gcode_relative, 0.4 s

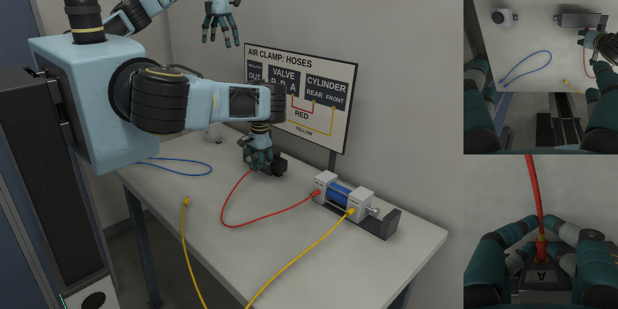R 518 -7 52, -3 0 -100, 0 100 0, 2, tips 18 -9 132, 19 9 131, -19 13 131, -19 -12 131. L 533 196 447, 0 0 -100, 0 -100 0, 112, tips 19 66 131, 19 -66 131, -19 -66 131, -19 66 131. Base. Camera -167 -715 645, 55 68 -48, 77 -64 -3

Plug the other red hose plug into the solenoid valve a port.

T1 G91 G1 X-5.2 Y-0.3 Z0.2 A0.0 B0.0 C0.0 S0.0
T2 G91 G1 X-0.1 Y-0.2 Z-0.1
